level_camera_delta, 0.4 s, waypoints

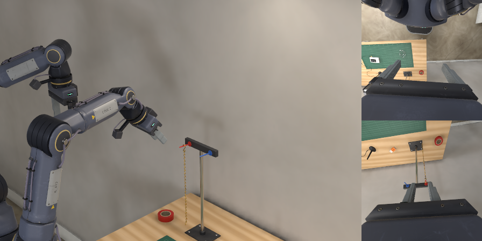R -94 837 1776, 46 79 40, -65 -1 76, 32. L -382 750 1730, 0 100 0, -58 0 81, 110. Camera 1270, -1 40 92, 100 3 0

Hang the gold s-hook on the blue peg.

R542535558515497481500 L500500500
